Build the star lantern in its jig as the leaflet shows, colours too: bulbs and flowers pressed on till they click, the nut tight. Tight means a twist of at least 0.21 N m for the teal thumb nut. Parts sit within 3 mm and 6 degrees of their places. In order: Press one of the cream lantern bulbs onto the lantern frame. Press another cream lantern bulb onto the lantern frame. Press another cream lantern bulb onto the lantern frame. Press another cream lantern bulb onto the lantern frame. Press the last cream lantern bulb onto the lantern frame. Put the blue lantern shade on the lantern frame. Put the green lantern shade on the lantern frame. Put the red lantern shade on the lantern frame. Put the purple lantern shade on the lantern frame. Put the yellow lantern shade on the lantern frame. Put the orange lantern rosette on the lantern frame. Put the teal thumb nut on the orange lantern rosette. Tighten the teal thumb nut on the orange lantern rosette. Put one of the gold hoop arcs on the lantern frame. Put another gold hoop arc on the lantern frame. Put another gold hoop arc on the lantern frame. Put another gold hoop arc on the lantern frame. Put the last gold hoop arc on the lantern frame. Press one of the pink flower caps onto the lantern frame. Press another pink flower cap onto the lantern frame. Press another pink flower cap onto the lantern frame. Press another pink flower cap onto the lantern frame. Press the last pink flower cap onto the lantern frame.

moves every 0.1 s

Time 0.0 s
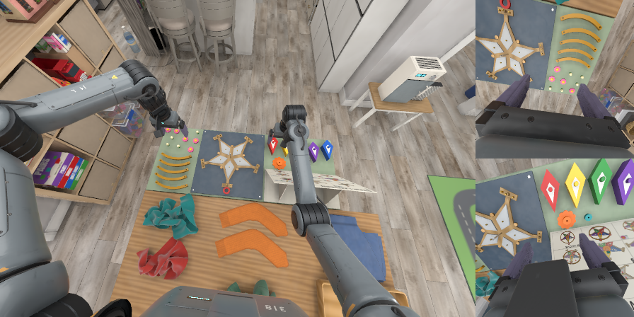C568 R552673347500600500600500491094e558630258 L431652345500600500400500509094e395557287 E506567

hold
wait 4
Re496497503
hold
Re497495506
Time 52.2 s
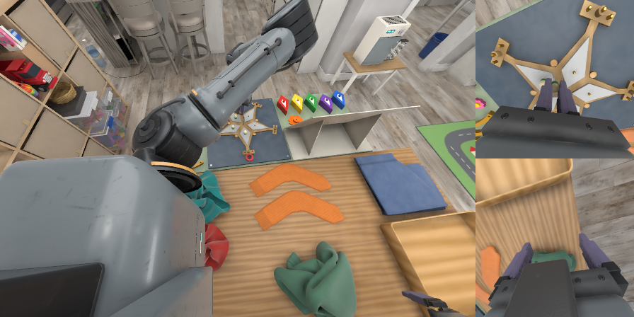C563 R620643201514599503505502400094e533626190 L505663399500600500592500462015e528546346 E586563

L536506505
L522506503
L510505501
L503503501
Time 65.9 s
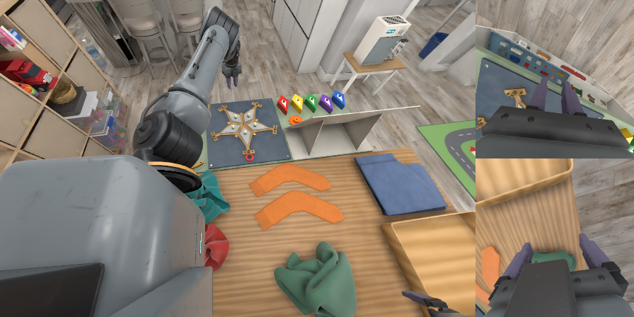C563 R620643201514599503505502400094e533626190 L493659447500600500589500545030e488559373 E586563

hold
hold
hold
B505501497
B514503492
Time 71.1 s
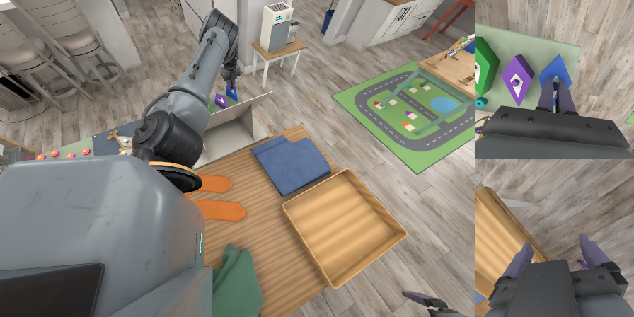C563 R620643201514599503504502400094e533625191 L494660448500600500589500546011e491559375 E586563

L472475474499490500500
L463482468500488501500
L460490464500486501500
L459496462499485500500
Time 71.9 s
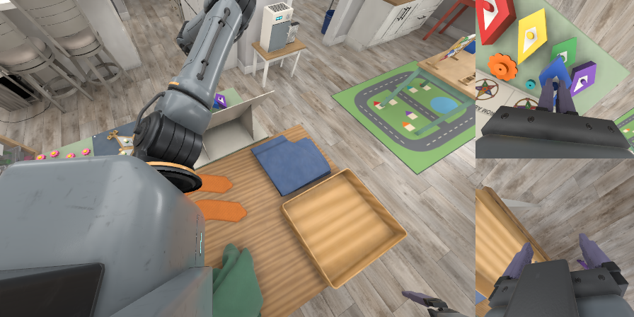C563 R620643201514599503503502400094e533625191 L461652419501600500564500577011e498540368 E586563

L460500464500486501500
L459500464500486501500
L459500463500486500500
L460500463499486500500
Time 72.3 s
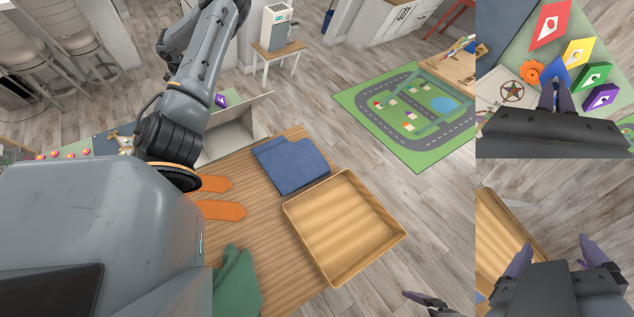C563 R620643201514599503504502400094e533625191 L443652403500600501546499589011e495540369 E586563

L461500464499486500500
L460500464500486500500
L459500463500486500500
L460500463500486500500
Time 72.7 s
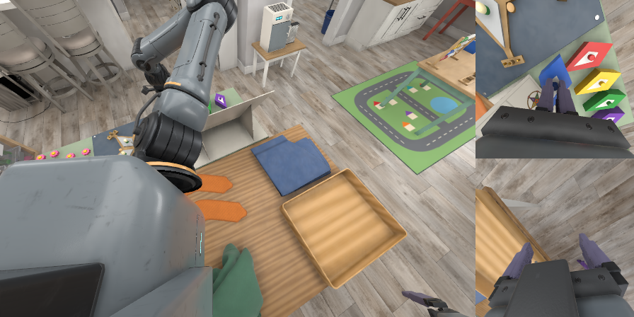C563 R620643201514599503504502400094e533625191 L427652389500600500528500596011e487544373 E586563

L460500464500486500500
L460501464499486500500
L460501463499485500500
L460503464500486500500
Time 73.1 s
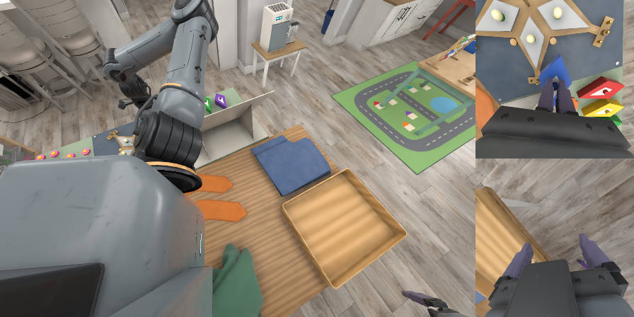C563 R620643201514599503504502400094e533625191 L407652371500600500504500600011e474553377 E586563

L462505466500487500500
L469506472500489500500
L478506479500492500500
L489507489500496500500
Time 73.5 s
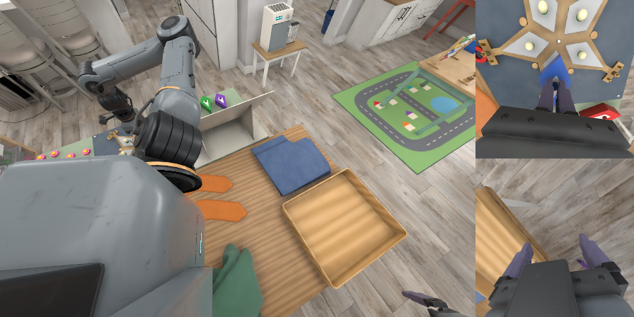C563 R620643201514599503504502400094e533625191 L393655359500600500487500599011e460565379 E586563

L496507497
L499507500
L500506500
L500504500
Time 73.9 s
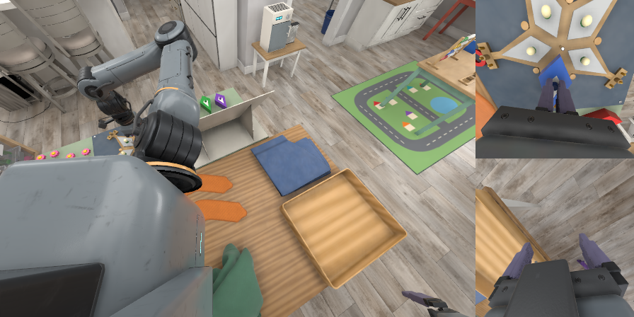C563 R620643201514599503504502400094e533625191 L392658358500600500486500599011e458567378 E586563

L500502500
hold
hold
hold
L500502500
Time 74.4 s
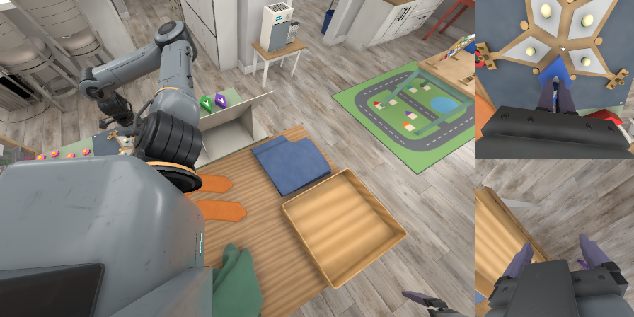C563 R620643201514599502503502400094e533625191 L392658358500600500486500599011e458567378 E586563

L500505500500499500500
L500506500
L500506500
L500506500
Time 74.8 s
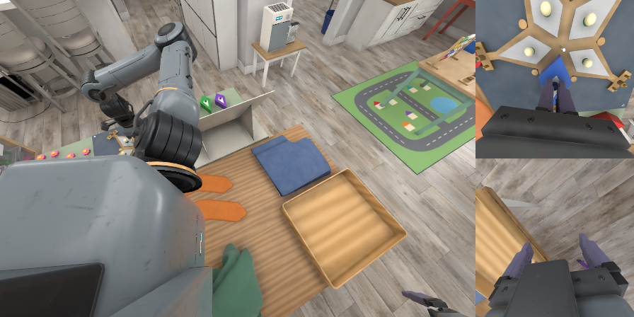C563 R620643201514599502503502400094e533625191 L392661358500600500485500599011e458567378 E586563

L500505500
L500505500
L501505500
hold
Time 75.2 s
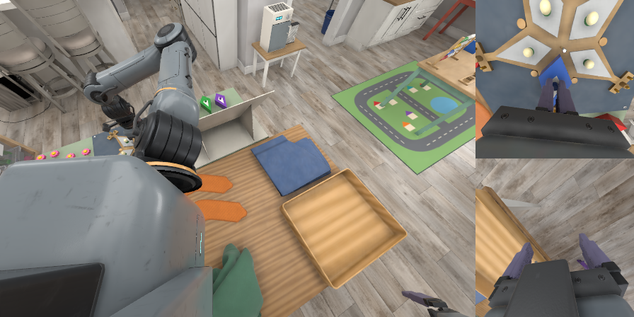C563 R620643201514599503504502400094e533625191 L392663358500600500485500599011e457568378 E586563

hold
L500501500500500500518
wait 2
L500500500
hold
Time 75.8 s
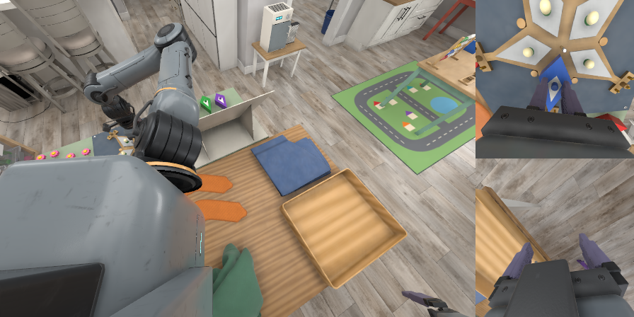C563 R620643201514599502503502400094e533625191 L392663358500600500485500599029e457568378 E586563

hold
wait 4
R500499500 L500499500
R500494500e500494500 L500494500e500495500
R500486500e500486500 L500486500e500486500
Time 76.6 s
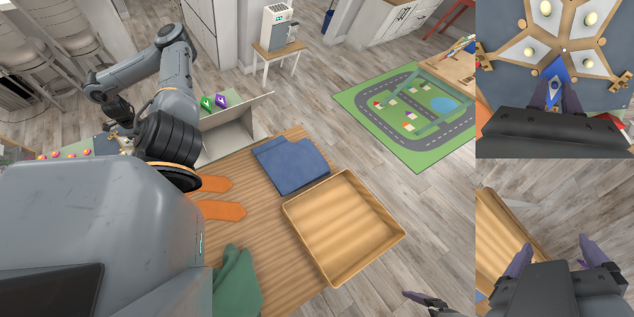C563 R620642201514599502504502400094e533625192 L392661358500600500485500599029e457568378 E586563

R500479500e500480500 L500479500e500480500
R500475500e501477501 L501476500e500478500
R500475500e501477501 L500475500e500478500
R500478500e500479500 L501478500e500479500
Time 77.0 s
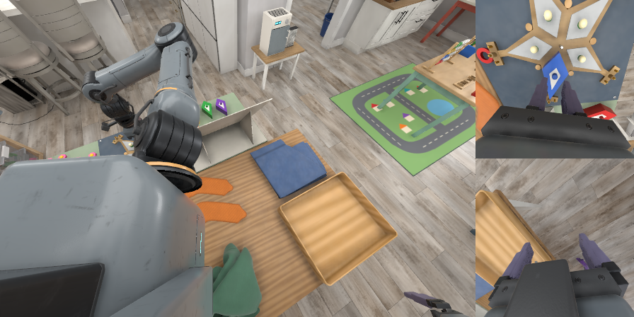C562 R625642205514599503506502400094e539627194 L394662356500600500483500599029e458570378 E586563

R500480500e500480500 L500479500e499479500
R500483500e500481499 L499483500e499481500
R500489500e498485498 L500490500e498485500
R500497500
